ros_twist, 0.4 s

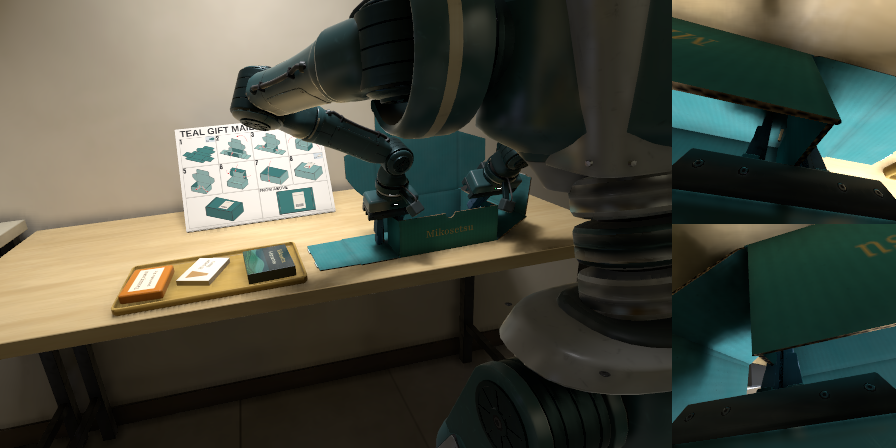R 501 -111 60, 69 4 -73, -4 100 1, 2. L 484 114 18, 32 0 -95, -4 100 -1, 32. Base. Camera -395 394 380, 93 -17 -33, -21 -97 -8

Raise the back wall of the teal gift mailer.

right_twist: {linear: {x: 0.000, y: 0.000, z: 0.000}, angular: {x: 0.00, y: 0.00, z: 0.00}}
right_gripper: {position: 0.000}
left_twist: {linear: {x: 0.000, y: 0.000, z: 0.000}, angular: {x: 0.00, y: 0.00, z: 0.00}}
left_gripper: {position: 0.001}
cmd_vel: {linear: {x: 0.000, y: 0.000}, angular: {z: 0.000}}
